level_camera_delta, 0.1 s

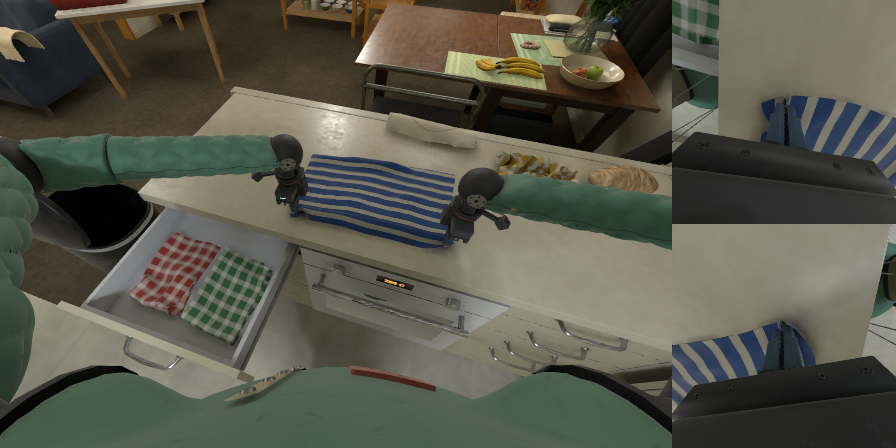R 310 650 401, 0 100 0, -25 0 -97, 3. L -124 650 513, -1 100 0, 25 0 97, 3. Base. Head 0 55. Camera 1580, 0 82 57, 100 0 0

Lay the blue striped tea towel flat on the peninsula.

R500500499500500500504 L499500499500500500515 B500500500
